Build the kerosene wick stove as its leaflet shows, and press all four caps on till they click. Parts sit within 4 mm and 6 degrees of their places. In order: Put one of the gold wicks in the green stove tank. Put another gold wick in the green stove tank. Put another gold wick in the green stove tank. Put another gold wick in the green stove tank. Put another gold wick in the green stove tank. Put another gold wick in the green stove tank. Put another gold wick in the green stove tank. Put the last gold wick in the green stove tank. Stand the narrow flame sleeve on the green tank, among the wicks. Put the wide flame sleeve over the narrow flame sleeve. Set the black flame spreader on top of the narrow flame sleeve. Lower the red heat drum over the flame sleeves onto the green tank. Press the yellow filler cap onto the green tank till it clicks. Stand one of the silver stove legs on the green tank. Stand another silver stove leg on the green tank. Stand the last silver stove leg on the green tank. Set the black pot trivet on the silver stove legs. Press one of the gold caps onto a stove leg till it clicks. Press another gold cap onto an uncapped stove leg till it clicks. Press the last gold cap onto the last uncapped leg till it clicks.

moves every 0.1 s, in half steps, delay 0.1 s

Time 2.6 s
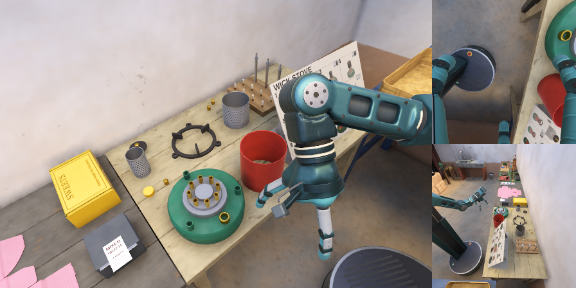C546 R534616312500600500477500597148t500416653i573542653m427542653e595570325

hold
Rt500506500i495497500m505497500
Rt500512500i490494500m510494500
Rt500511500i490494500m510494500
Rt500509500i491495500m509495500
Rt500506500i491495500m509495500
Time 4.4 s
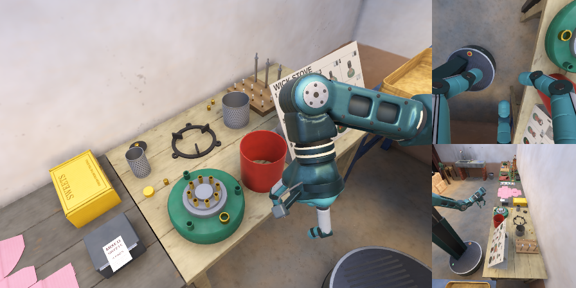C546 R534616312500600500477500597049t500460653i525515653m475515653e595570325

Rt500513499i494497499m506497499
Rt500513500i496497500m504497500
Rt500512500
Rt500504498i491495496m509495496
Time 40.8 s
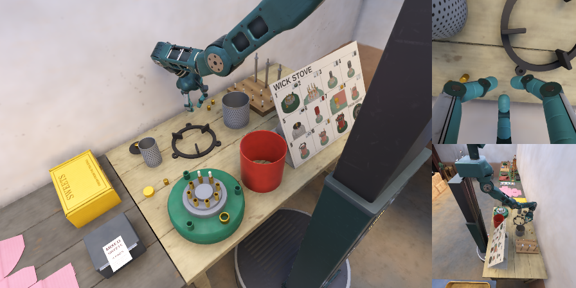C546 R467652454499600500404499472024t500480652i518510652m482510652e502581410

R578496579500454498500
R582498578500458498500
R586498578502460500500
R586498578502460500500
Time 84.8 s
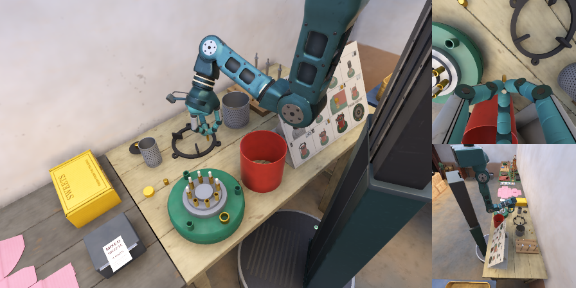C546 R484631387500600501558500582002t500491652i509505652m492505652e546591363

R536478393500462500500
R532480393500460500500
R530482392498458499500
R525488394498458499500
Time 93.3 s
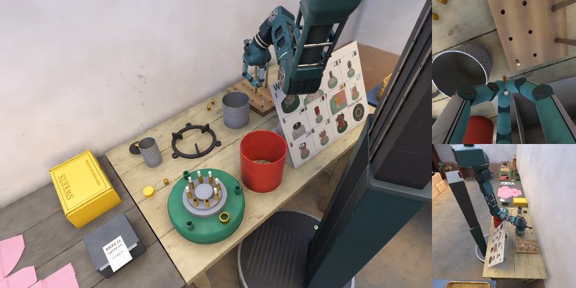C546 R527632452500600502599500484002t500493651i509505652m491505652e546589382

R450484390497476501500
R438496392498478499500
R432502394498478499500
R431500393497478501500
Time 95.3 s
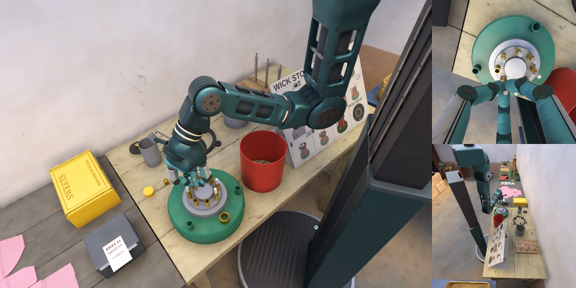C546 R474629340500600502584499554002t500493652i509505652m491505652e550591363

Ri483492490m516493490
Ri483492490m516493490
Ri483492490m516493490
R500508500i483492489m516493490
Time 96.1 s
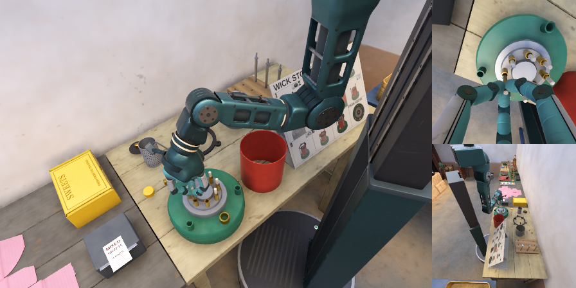C546 R473635339500600500584500555002t500493652i509505652m491505652e552591364

R500532500i483492490m516493490
R500526500i483492489m516493490
Ri483492489m516493490
Ri483492489m516493490
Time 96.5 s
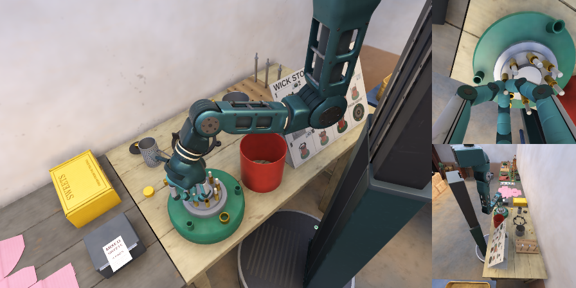C546 R473640339499600500584500555002t500493652i509505652m491505652e552591364

Ri483492490m517493490
Ri483492490m517493490
R500502500t500505497i491496495m509497495
Rt500500499i499500500m501500500
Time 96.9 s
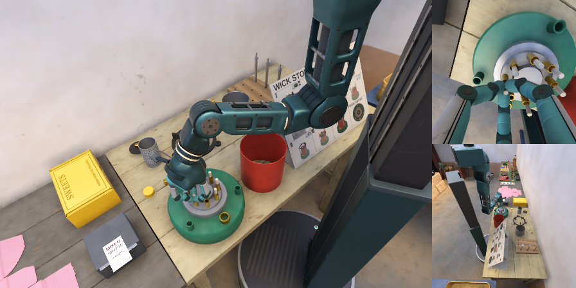C546 R473641339499600500584501555002t500493652i509505652m491505652e552591364

Rt500499500i501500500m499500500
Rt500499500i501501500m499501500
Rt500498500i502501499m498501499
Rt500497500i502501499
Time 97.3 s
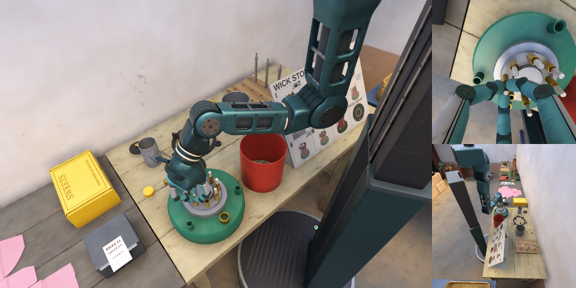C546 R473641339499600500584501555005t500492652i511506652m489506652e552591364

R500490500t500490500i508505500m492504500
R500472500t500490501i507504501m493504501
R498460508500496500500i504502501m495503501
R496460521500488500500
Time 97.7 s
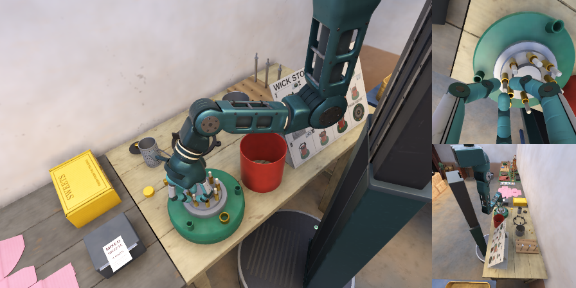C546 R473637339499600500584501555022t500482652i517510652m483510652e552591364

R492466543500474500500
R485476569501460498500
R480486588501452498500
R478494597500448500500
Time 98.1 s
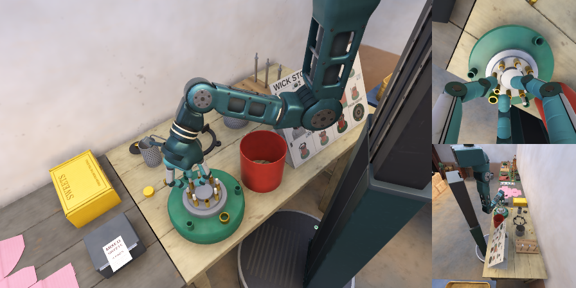C546 R472631348499600500572500569024t500480653i517510652m482510652e548591363

R475504597500446500500
R474514597500448500500
R468526594503450499500
R463538591503452499500
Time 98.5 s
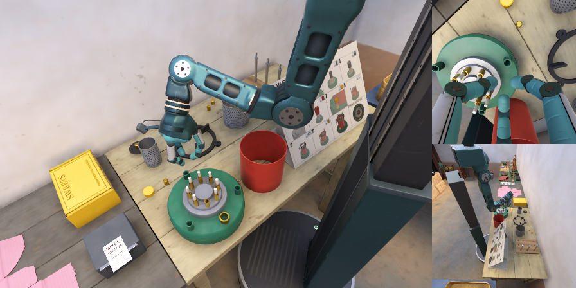C546 R467632369499600499541501591024t500480653i517510652m482510652e535590366

R460552588502452501500
R461564581502454501500
R469566579503454499500
R481560578503450499500
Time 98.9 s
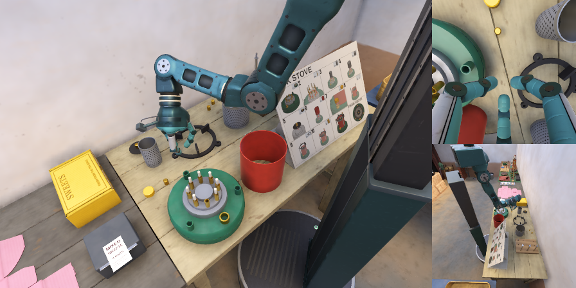C546 R458644390499600500502500600024t500480653i517510652m482510652e515583379

R494546578500444500500
R506530577500438500500
R518514576500436500500
R525502575500436500500
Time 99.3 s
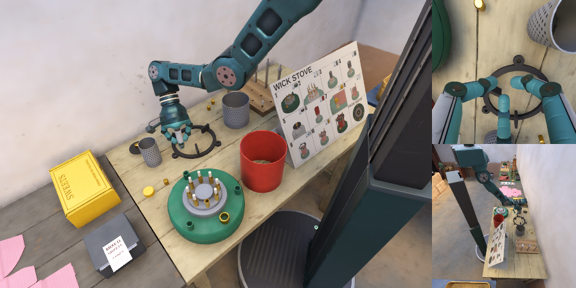C546 R457653405500600500466500594024t500480653i517510652m482510652e504575389

R528494577502436501500
R530488578502438501500
R535484578500440500500
R538480580500440500500
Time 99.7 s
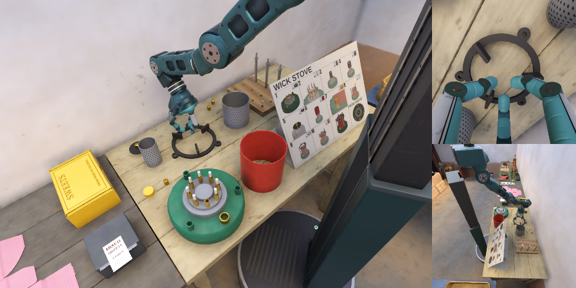C546 R464651424499600500423500564024t500480653i517510652m482510652e498564401

R543478580503442499500
R546474582503446499500
R551472582501450498500
R556468584502452501500
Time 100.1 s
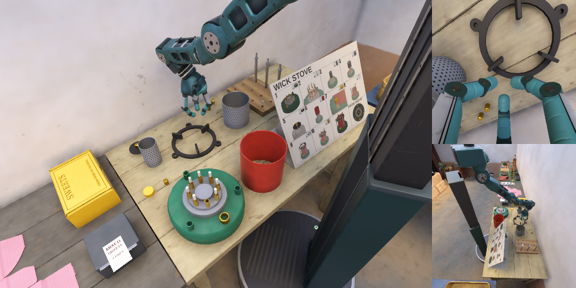C546 R473646442499600499404500528024t500480653i517510652m482510652e502564406

R561464587502456501500
R569462586501464498500
R578462584501472498500
R589466581502482501500
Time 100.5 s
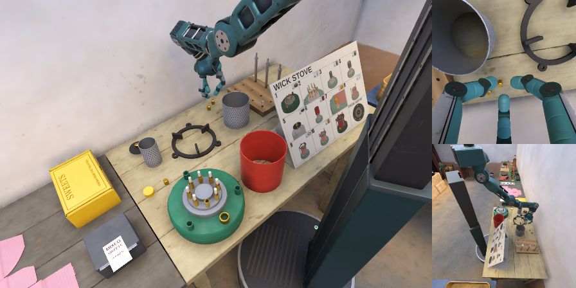C546 R487638461500600499400500498024t500480653i517510652m482510652e511566411

R600476568502492501500
R608492548501500498500
R611514520501508498500
R611538493500516500500
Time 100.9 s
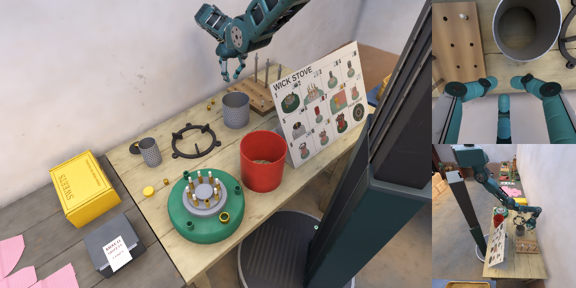C546 R510635474499600499400499494024t500480653i517510652m482510652e523570414

R602554471500520500500
R589564453501520498500
R569560452501516498500
R548548462501512498500
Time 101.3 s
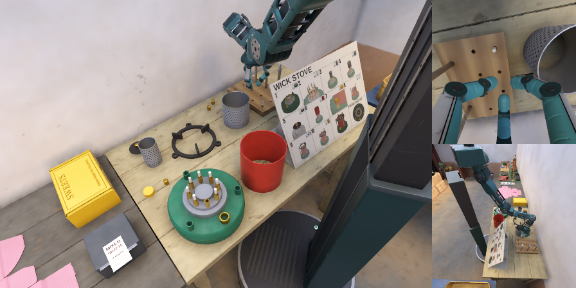C546 R531646467499600499400499507024t500480653i517510652m482510652e534578405

R525528477
R509512491500502500500
hold
hold
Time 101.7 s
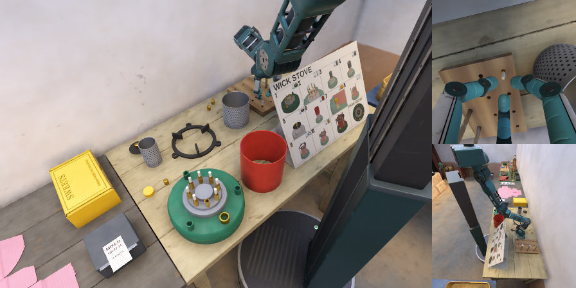C546 R536652463499600500401499511024t500480653i517510652m482510652e535580403

hold
R501512498t500505500i496498500m504498500
R502524496501500498500
R501530498t500505500i496498500m504498500
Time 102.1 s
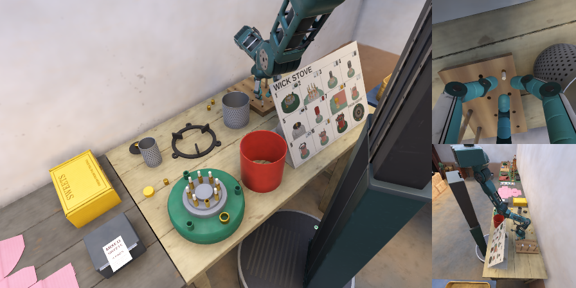C546 R536653463500600500401500511020t500483653i516509652m484509652e535580403

R500528500t500505500i496498500m504498500
R500526500t500505500i496498500m504498500
R500522500t500505500i496497500m504498500
R500514500t500505500i495497500m504497500
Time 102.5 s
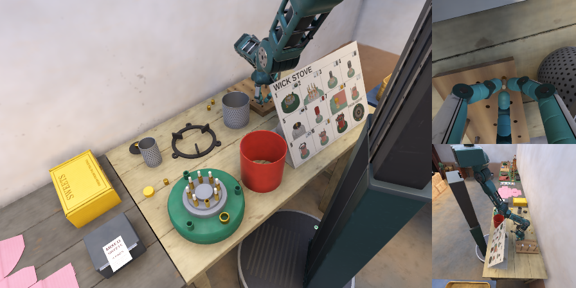C546 R536659463500600500401500511008t500489653i511507653m488507653e535579405

Rt500505500i495497500m504497500
Rt500502498i497498498m503498498
Rt500507496i491495494m509495494
Rt500512493i485491490m515492490
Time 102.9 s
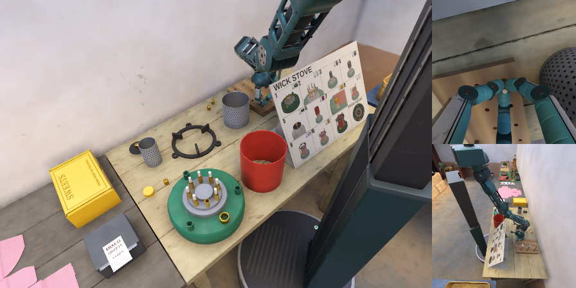C546 R536661463500600500401500511004t500491653i509505653m490506653e535578405

R500496500t500513493i484491489m516491490
R500478500
R499454502m516491490
R490428506
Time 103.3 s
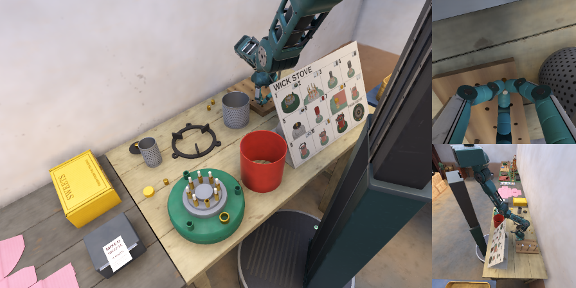C546 R536657463500600500401500512002t500493652i508505652m491505652e535580404

R478410513
R452414525500502500500
R423430537498504499500
R393456538498508499500
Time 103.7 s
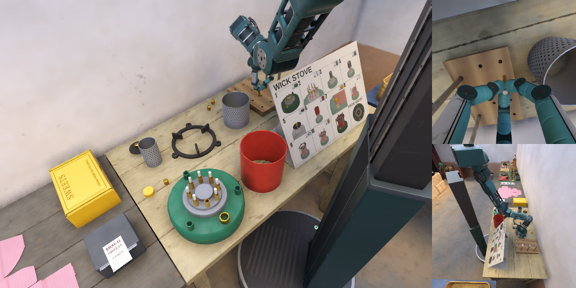C546 R528640467500600501401500513002t500493652i508505652m491505652e530576408

R375478526500512500500
R369498497500518500500
R375508468499522502500
R387516441499526502500
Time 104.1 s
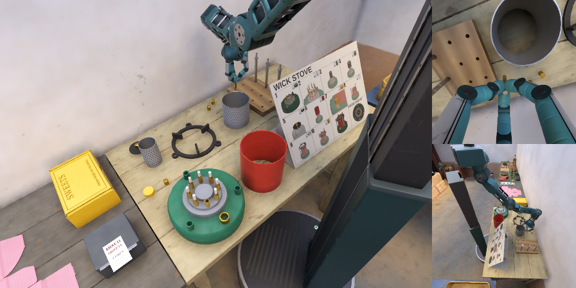C546 R505636470501600500402501521002t500493652i508505652m491505652e518565416

R396522423500530500500
R406526412500532500500
R412526408501534503500
R421526404501538503500
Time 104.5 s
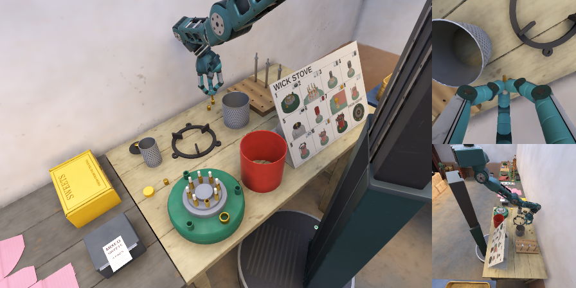C546 R480641452501600500410501544002t500493652i508505652m491505652e502559412

R428526403499542502500
R434526404499546502500
R441524408499552502500
R449520414499558502500
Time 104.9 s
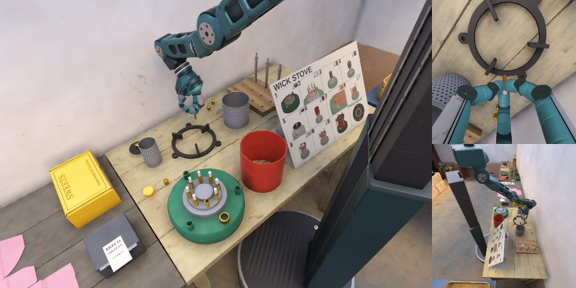C546 R464646431501600501429500570002t500493652i508505652m491505652e497561404

R457514420499564502500
R469502424499570502500
R481492426501572503500
R495476421501568503500
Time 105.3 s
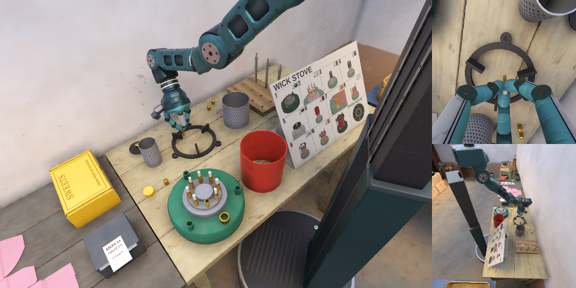C546 R456648414501600500470500595002t500493652i508505652m491505652e503573392

R507462416499562502500
R516448405499552502500
R523440397499542502500
R526436390500534500500
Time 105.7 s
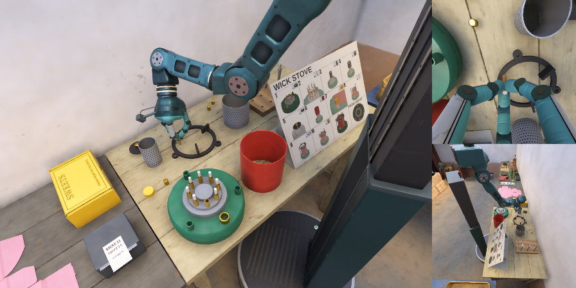C546 R457641397501600500508499600002t500493652i508505652m491505652e515583381

R528436387500530500500
R534442385500528500500
R541450384500528500500
R548466383497530501500
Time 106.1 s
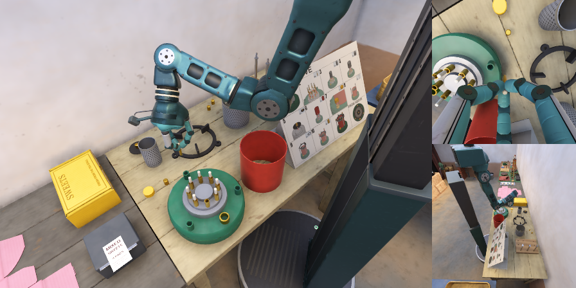C546 R464626370500600501533499594002t500493652i508505652m491505652e531589367

R554484384497532501500
R558508395498534499500i484492490m516491489
R558526411498536499500i484492490
R547532438500530500500i484492490
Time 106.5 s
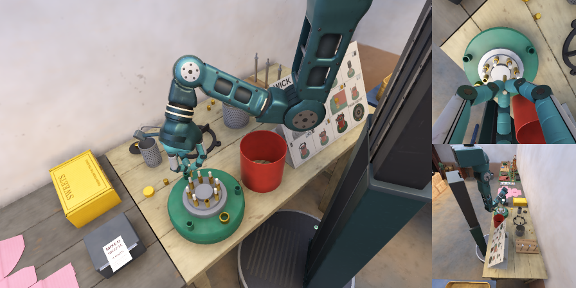C546 R475624346501600500555499584002t500493652i508505652m491505652e548591363

R531528464499520502500i484492490
R514516485497510501500i484493491m516491490
R504506496i484493490
Ri484493490
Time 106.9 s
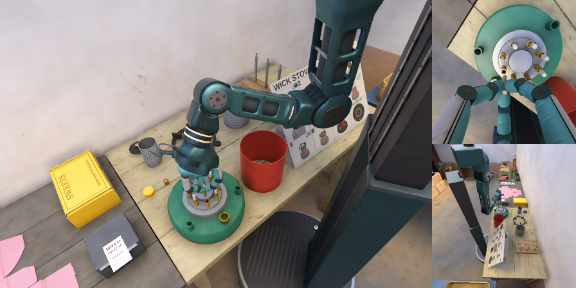C546 R481629339500600500565500576002t500493652i508505652m491505652e555591364

Ri484492490
R500502500i484492490
R500514500i484493490
R502530501i484493490
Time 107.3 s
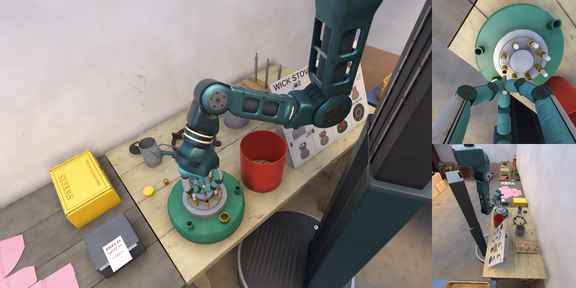C546 R481630338500600500565500576002t500493652i508505652m491505652e555590364

R502536501502500501500i484493490
R500532500i484493490
R499532497i484493490
R499532497i484493490
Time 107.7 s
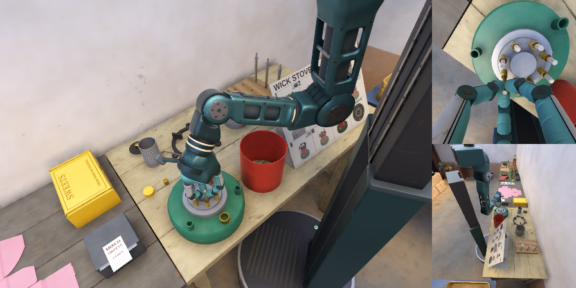C546 R481637338500600501565500576002t500493652i508505652m491505652e557590365

R500522500i484493490
Ri484493490
Ri484493490
Ri484493490
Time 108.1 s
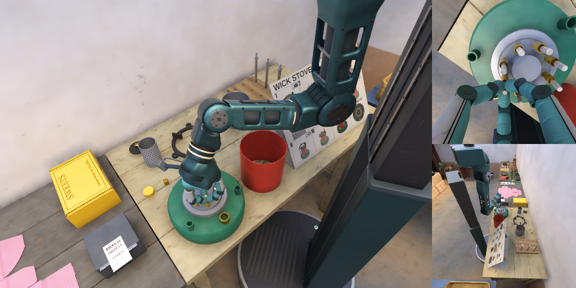C546 R481640338500600500565500576002t500493652i508505652m491505652e557590365

Rt500509495i487494492m513493492
Rt500504498i495498497m505497497
R500502500t500499500i501500500m499500500
Rt500499500
Rt500498500i501501500m499501500
Rt500498500i502501500m498501500
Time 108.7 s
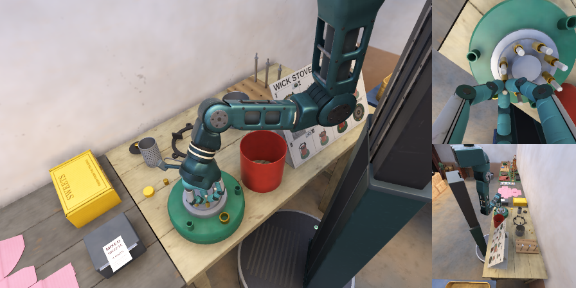C546 R481641338500600500565500576005t500491652i510506652m489506652e557590365

R500500500t500494500i504502500m496503500
R500484500t500488500i509505500m491505500
R499466502t500484500i513507500m487508500
R491458509500502500500t500482500i516509500m484509500
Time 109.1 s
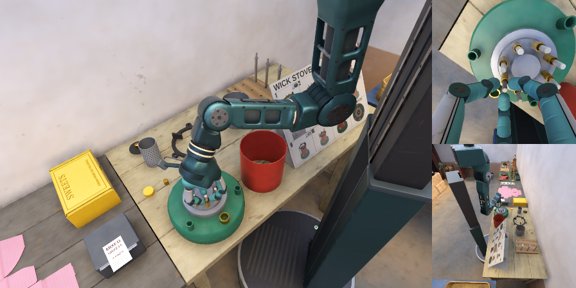C546 R481638338500600500565500576021t500482652i516509652m483510652e557590365

R478458520500504500500t500482500i516509500m483510500
R456466543500508500500t500482500i517510500m483510500
R434478563500512500500t500484500i515509500m485509500
R424492580500514500500m491505500
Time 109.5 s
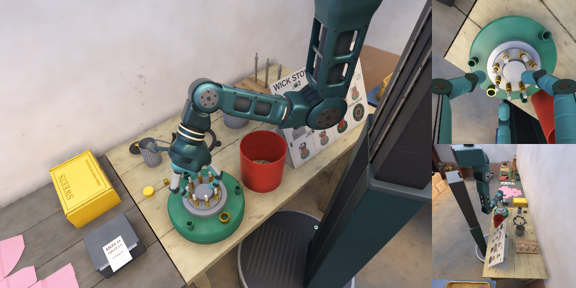C546 R475630345499600500569500573066t500459653i535520652m463521652e552591363

R421504590501514498500
R424512594501514498500t500498500
R426516593502514501500
R425520590501514503500
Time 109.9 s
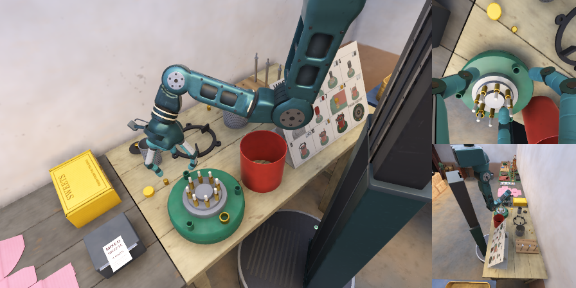C546 R456632367501600500577500564081t500451652i542524652m457525652e532590365

R424520589502514501500
R423520591502514501500
R425520592502514501500
R427522586502514501500
